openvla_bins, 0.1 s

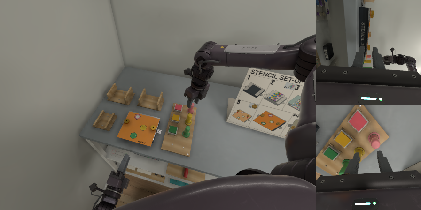R 179 -9 739, 0 62 79, 82 -45 36, 41. L -140 240 650, 27 -77 58, 0 -60 -80, 18. Base. Head -18 52. Camera 1554, 0 -61 -79

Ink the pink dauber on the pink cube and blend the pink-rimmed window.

129 127 134 128 128 128 94 128 128 128 128 128 128 43 128 128 128 128 128
